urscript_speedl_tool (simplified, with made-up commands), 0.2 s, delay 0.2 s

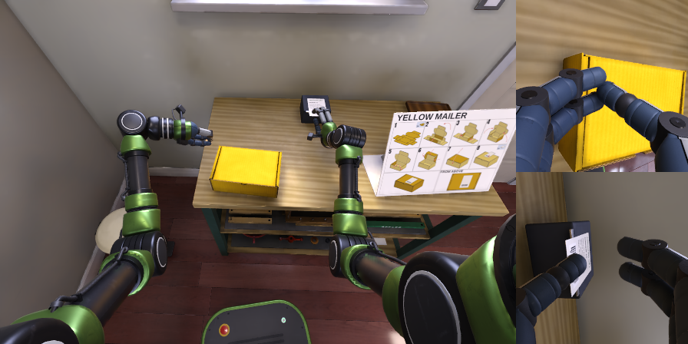R 229 635 702, -22 13 97, -3 -99 13, 25, tips 0 -22 145, 12 21 146, -12 21 147. L -170 605 557, 50 77 40, 86 -49 -13, 0, tips 0 4 143, 12 -6 146, -12 -4 146. Base. Head -8 55. Camera 764, 0 82 57, 100 0 0

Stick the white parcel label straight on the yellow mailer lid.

right: speedl(in_tool([-0.062, -0.084, 0.059, -0.45, 0.00, 0.03]), a=5)
right: rq_move(203)
right: set_thumb([0.000, 0.000, 0.000])
right: set_index([0.000, 0.000, 0.000])
right: set_middle([0.000, 0.000, 0.000])
left: speedl(in_tool([0.000, 0.000, 0.000, 0.00, 0.00, 0.00]), a=5)
left: rq_move(255)
left: set_thumb([0.000, -0.025, -0.011])
left: set_index([0.000, 0.022, -0.007])
left: set_middle([0.000, 0.022, -0.010])
set_base([0.000, 0.000, 0.00])
set_head([0.00, 0.00])
